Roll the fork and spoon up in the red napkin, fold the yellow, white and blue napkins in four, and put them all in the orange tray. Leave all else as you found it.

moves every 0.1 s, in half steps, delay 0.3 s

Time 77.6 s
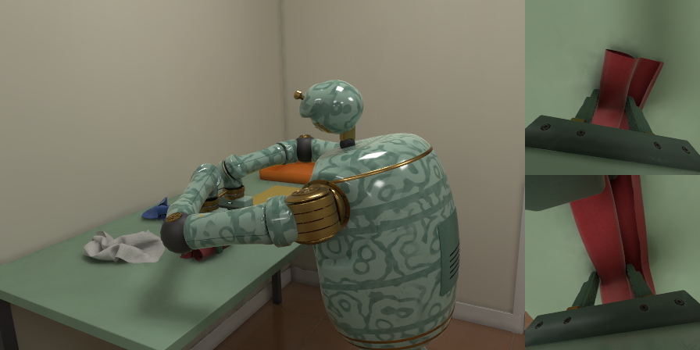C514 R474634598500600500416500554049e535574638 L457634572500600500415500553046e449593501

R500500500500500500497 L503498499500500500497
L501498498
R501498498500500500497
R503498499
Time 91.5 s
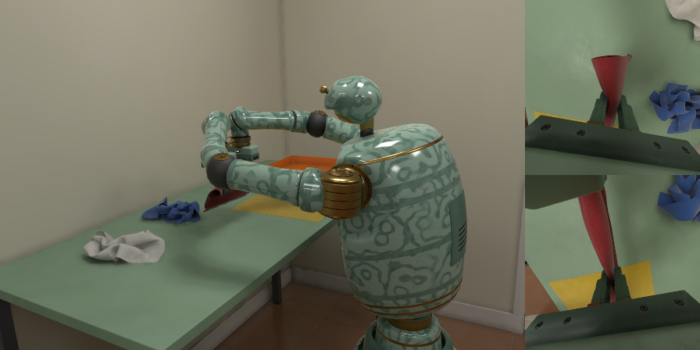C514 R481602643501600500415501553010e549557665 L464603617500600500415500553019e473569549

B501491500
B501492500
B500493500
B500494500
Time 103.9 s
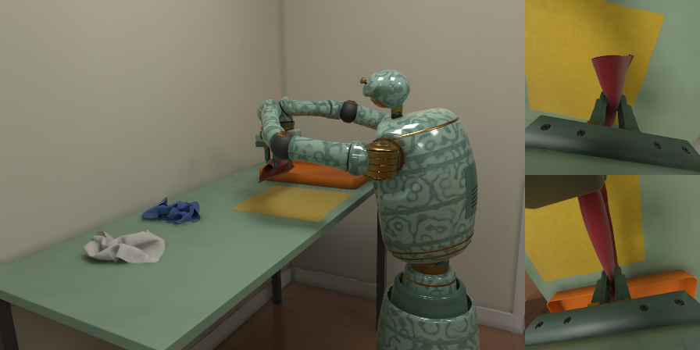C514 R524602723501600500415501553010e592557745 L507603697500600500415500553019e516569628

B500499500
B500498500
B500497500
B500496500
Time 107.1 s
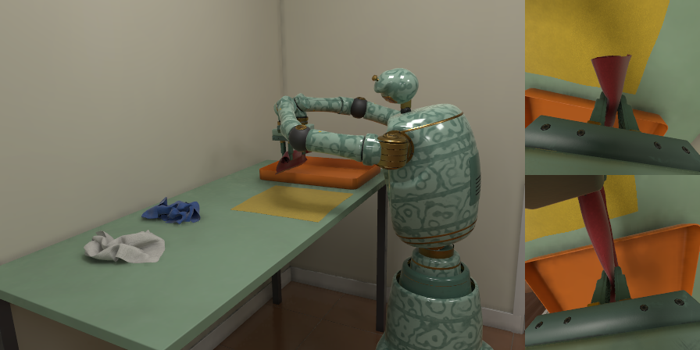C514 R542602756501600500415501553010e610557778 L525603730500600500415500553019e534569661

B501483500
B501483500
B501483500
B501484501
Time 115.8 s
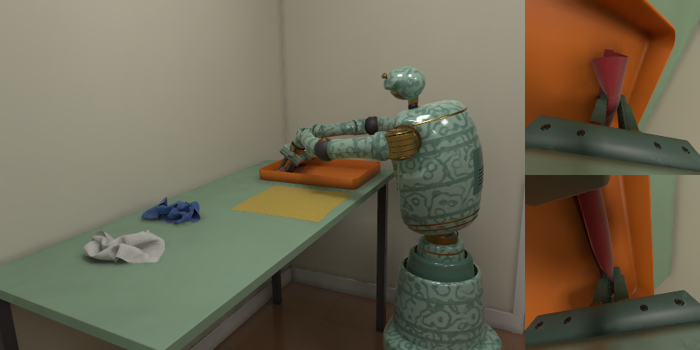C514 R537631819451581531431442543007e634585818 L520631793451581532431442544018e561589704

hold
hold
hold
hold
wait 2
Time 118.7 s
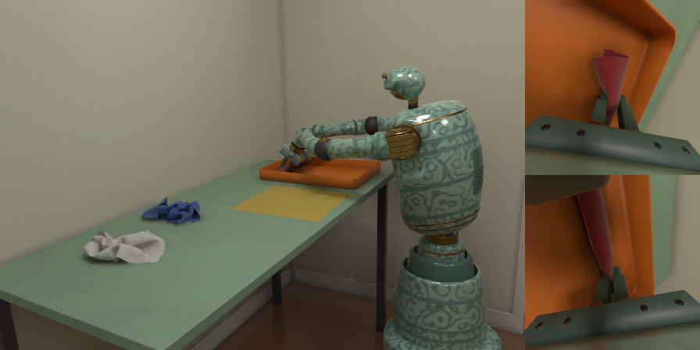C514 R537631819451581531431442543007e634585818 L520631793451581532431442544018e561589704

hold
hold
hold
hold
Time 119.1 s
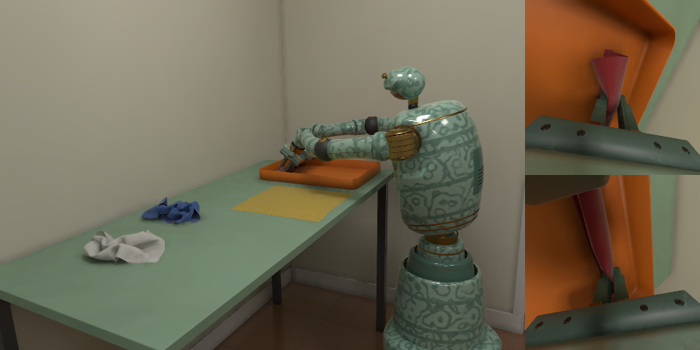C514 R537631819451581531431442543007e634585818 L520631793451581532431442543018e561589704

hold
hold
hold
hold
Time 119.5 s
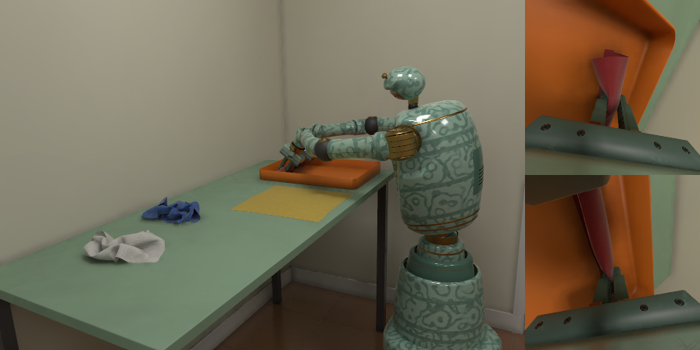C514 R537631819451581531431442543006e634585818 L520631793451581532431442543018e561589704

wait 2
R500500500499500497505 L501500498498498499510
R503494499499500497507 L503494499498498499507
R503494499 L503492499
R501494498498500499506 L502492501501500498506
R501492498 L503492499
R503494499500500500507 L501494498500500500506
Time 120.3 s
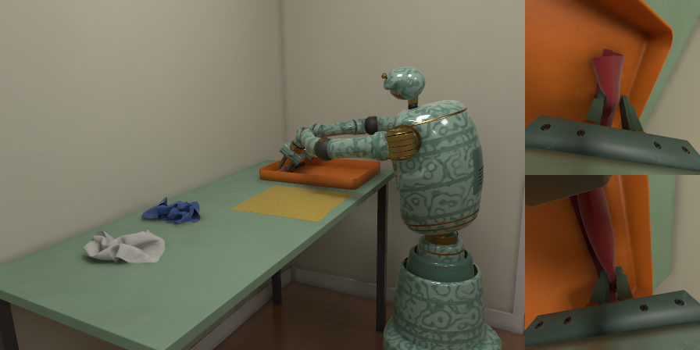C514 R537630819451582531431442543014e634584818 L520630793451582531431442543025e561589705

L500494500
R501496498500500500506 L500496500500500500507
R501494498 L501496498
R500494500500500500506 L501496498500500500506
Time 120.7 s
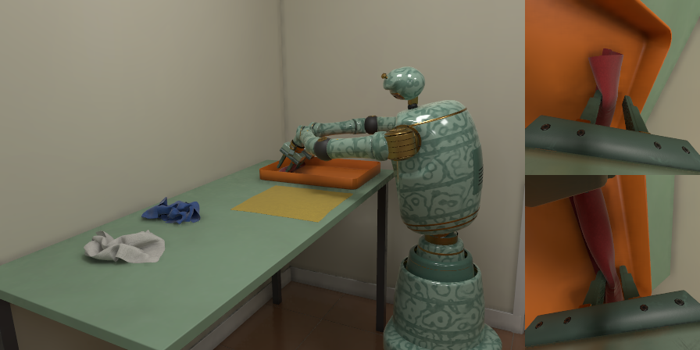C514 R537629819451582531431443543026e634584818 L520629793452582531431443543037e561588705

R502494501 L503494499
R503494499 L502492501
R503490499 L503490499
R503486497500500500503 L503488497
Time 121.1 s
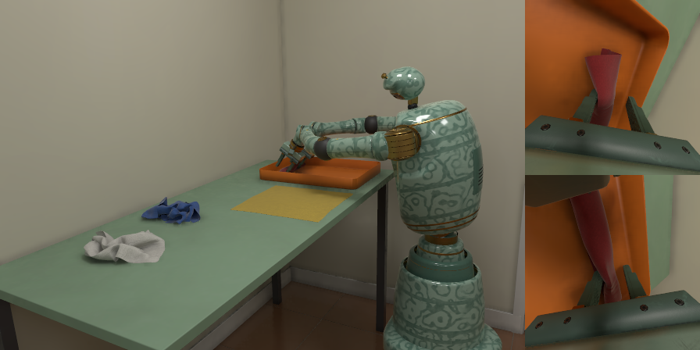C514 R537628819452582531430443543038e634583818 L520628793452582531430443543050e561588705

R506482495 L506482494
R509478492 L511478493500500500504
R513474493 L513476492
R516472490 L515472492
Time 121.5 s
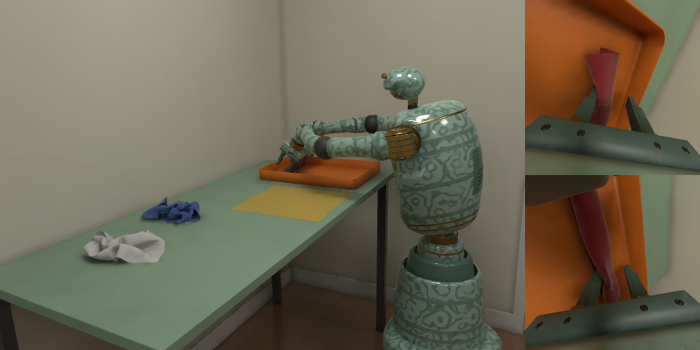C514 R537626818452582531430443543041e635582818 L521626792452582531431443543050e560587704

R516470490 L518468491
R516466488500500500503 L518468489
R518466489e510474507 L519466487
R518466489 L518466489500500500503
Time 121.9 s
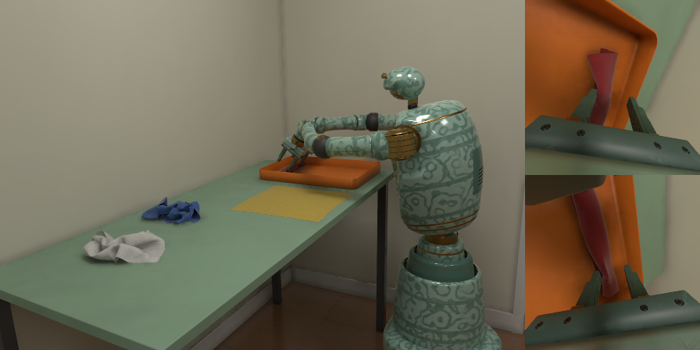C514 R540620817451582531430443543041e637579820 L524620791452582531431443543054e558585702

R513478492 L511478493
R506490495
R500500500
hold
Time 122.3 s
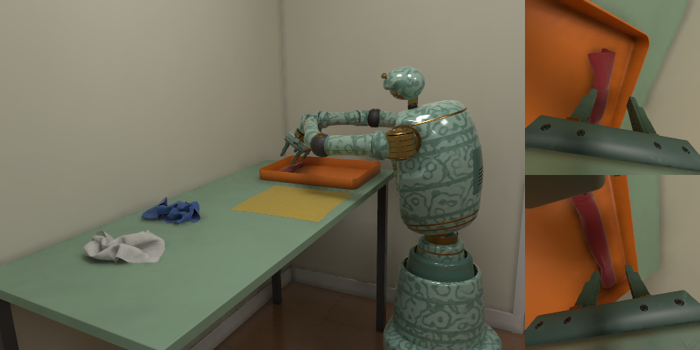C514 R543614815451582531430443543044e639575821 L527614789451582531431442543057e556583700

L503496499
hold
hold
hold
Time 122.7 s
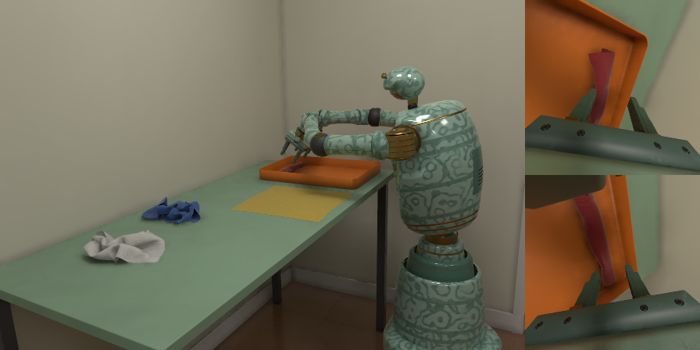C514 R543614815452582531430443543044e639575821 L527614789451582531431442543057e556583700

R515488492496500492500 L509490478494500492495
R530478484490500484497 L516480457490500484492
R538472480487502481500 L520474443488500479500
R538478480488502479500 L519480441486500479496
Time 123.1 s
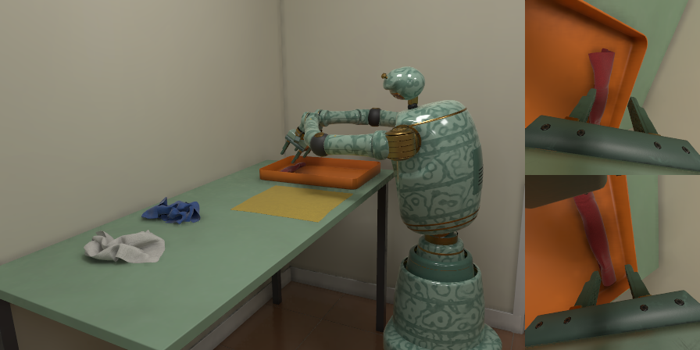C514 R544614814453583530429445544044e639574821 L528613787453583530429445544053e556583700

R538484480488500479500 L517486440486502479500
R538490478486500479500 L517490438488502479500
R540494479487500481500 L517494434488500479500
R542498480489500482496 L515498431487500481495
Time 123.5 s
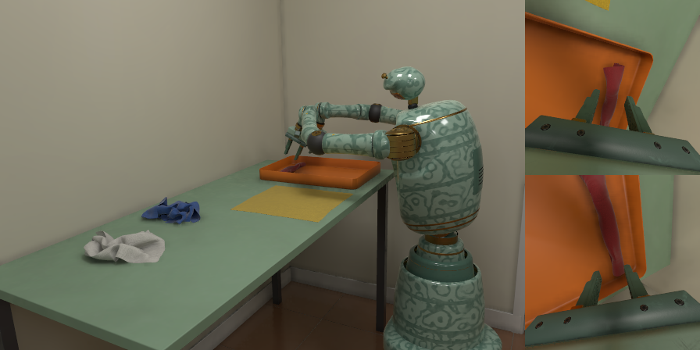C514 R553609810467592521422461549041e639569821 L532609774467592521422461549045e552580694

R542500480490500484500 L514502429489500482500
R542500480490500484500 L513502425489500482500
R543502478488500484500 L512502422488500484500
R544502480489502482500 L510502421488500484496
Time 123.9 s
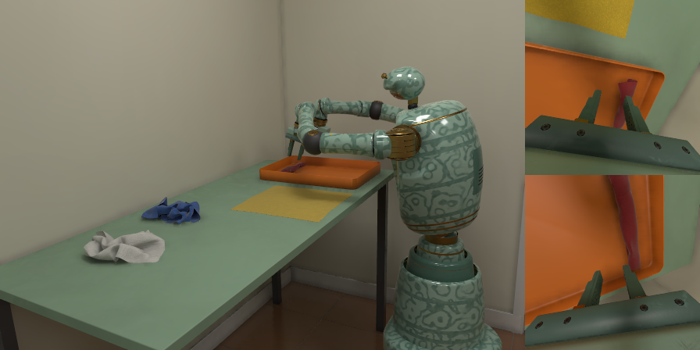C514 R561609806478596514418474552037e641566822 L534609761478596515419474552040e547578684

R546504479491500482500 L509504419489498482500
R547506477490500484497 L508506414489500482500
R547506477490500484500 L509508413488500484500
R545506478490500484500 L507510416488500484500
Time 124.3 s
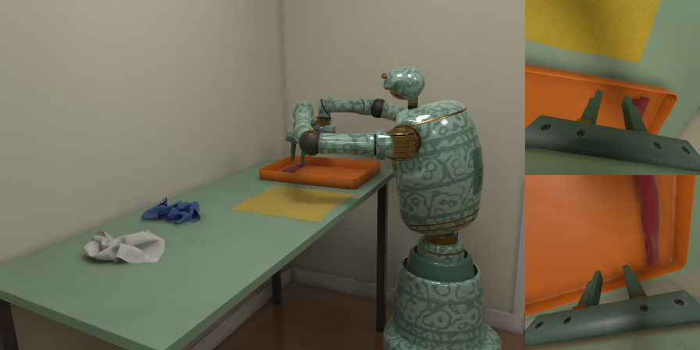C514 R571610801491599506416489553037e643564823 L536610743491599507416489553036e543576671

R528504486493500489500 L505506445
L503502478495500494497
hold
hold
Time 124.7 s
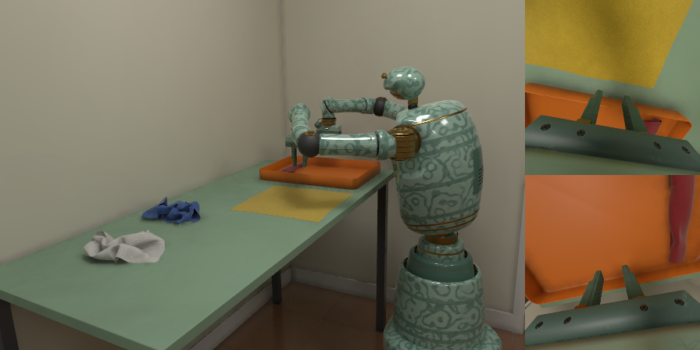C514 R578611797499600500416499554034e646563824 L537611730499600501416498554036e541575659

hold
R503498499
hold
hold
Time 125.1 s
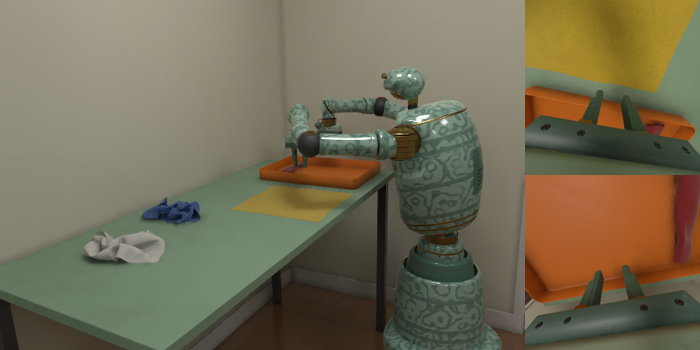C514 R578611797500600500416500554034e646563824 L537611729500600500416500554033e541574659

hold
hold
B499505500
B498512500
B496522499
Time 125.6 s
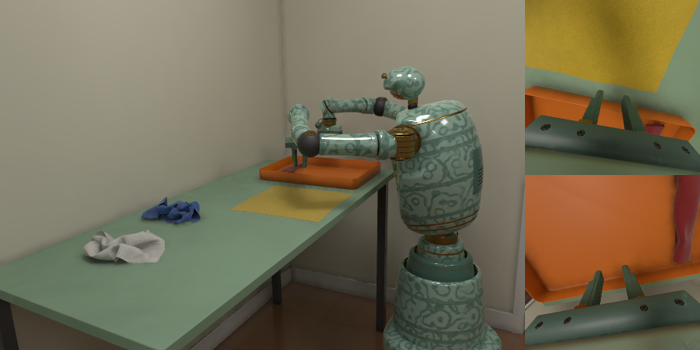C514 R578611798500600500416500554034e646563824 L537611729500600500416500554033e541574659

B494531499
B493539499
B492545499
L501500498 B491551498
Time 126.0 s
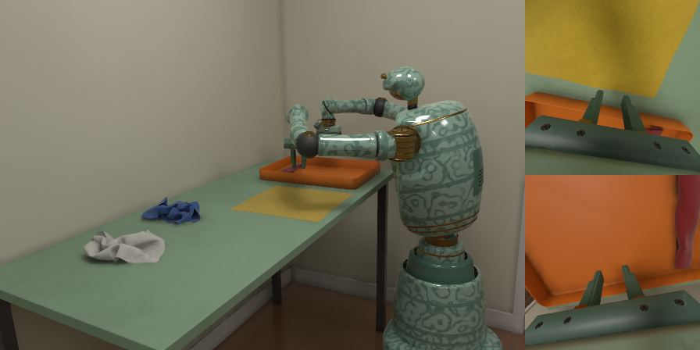C514 R575611788500600500416500554034e643563816 L533611720500600500416500554033e538574651

B490555498
R501498498 B489559498
B489561498
B489561498
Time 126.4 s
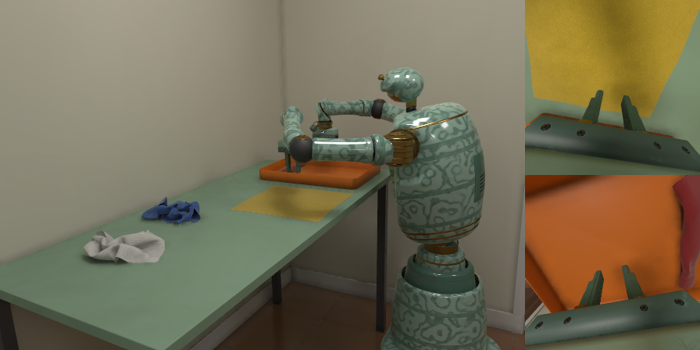C514 R568611771500600500416500554034e636563797 L526612703500600500416500554033e530574632

B489560499
B490556499
B491552498
B492547498
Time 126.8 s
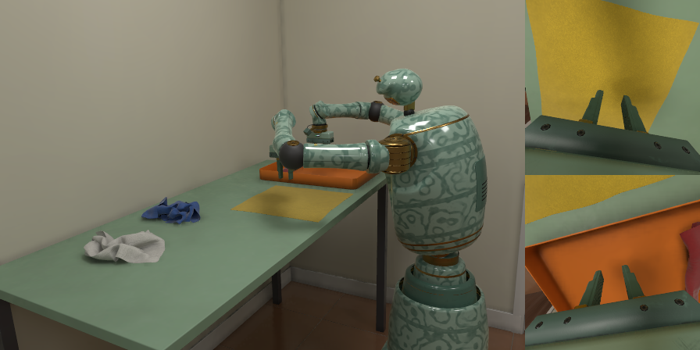C514 R559611747500600500416500555034e627563773 L517612679500600500416500555033e520574609

B493539499
B494532499
B495524499
B497515500
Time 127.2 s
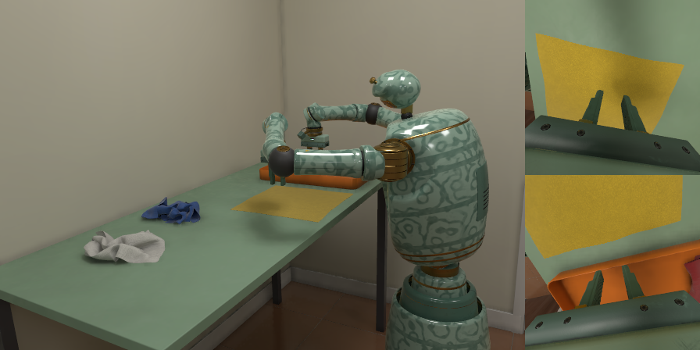C514 R551611727500600500416500555034e620563754 L509612659500600500416500555033e512575591

hold
hold
hold
hold
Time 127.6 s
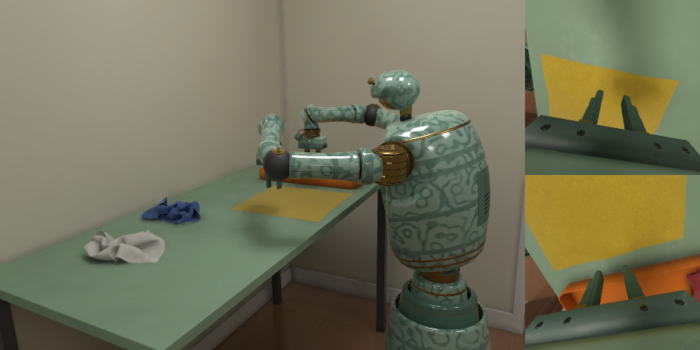C514 R549611722500600500416500555034e617563747 L507612654500600500416500555033e509575584

hold
hold
hold
R497520495 L499520496
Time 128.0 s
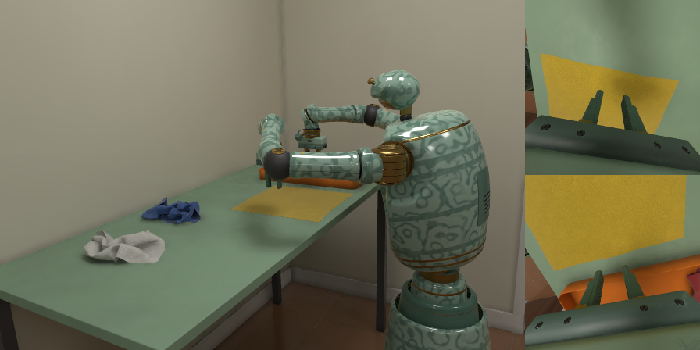C514 R549611722500600500416500555034e617563747 L507612655500600500416500555033e509574584

R491540489500498500500 L497540491500498500500
R489550488500496500500 L495550488500496500500
R490546491 L497546491
R494544492500498500500 L499542491500498500500
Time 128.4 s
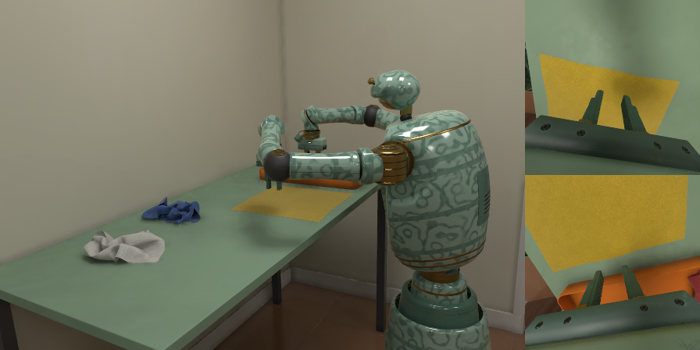C514 R548615721500600500416500555034e616565747 L507616654500600500416500555033e509578583

R495542494500496500500 L498540493500498500500
R497540497 L499540496500496500500
R499538497 L501538496
R501534498 L501534498
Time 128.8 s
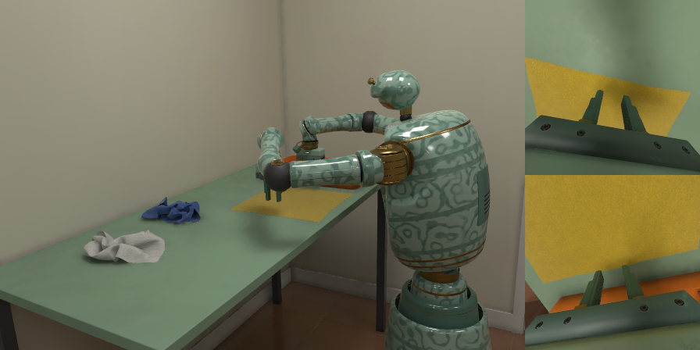C514 R546626720500600500415500552034e614571747 L506626652500600500415500553033e509584581

R501532498500498500500 L501532498
R500522500 L500522500
R503512499 L503512499
R503504499 L503504499
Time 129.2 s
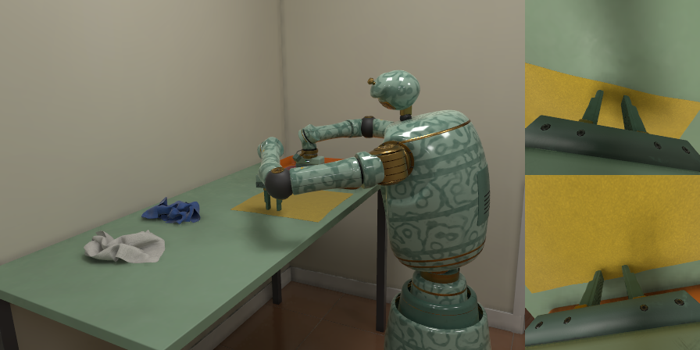C514 R546633719500600500414500552034e613576747 L506633652500600500414500552033e510589580

R502504501 L501504498
hold
L500502500
hold
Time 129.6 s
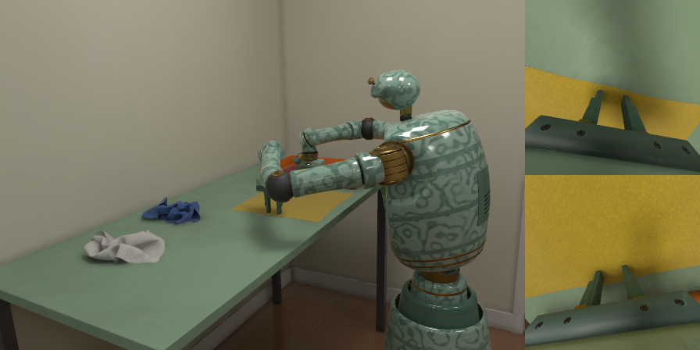C514 R546634719500600500414500551034e613577747 L506635652500600500414500552033e510590580

hold
hold
R502502501500500500494 L500502500500500500495
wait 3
R500502500501500498495 L501502498498500499495
hold
